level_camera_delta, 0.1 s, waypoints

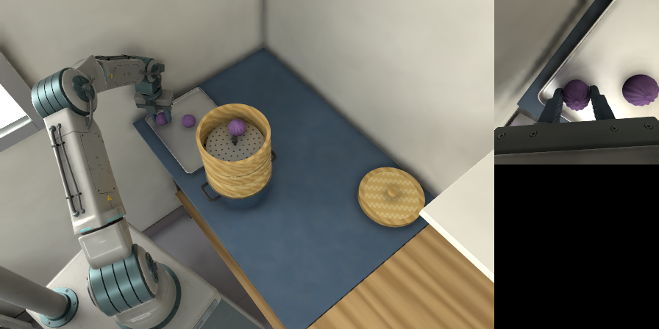R -338 1023 796, 0 100 0, 99 0 -14, 39. Camera 1042, -5 86 51, 100 5 0

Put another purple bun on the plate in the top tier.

R510470490500500499498
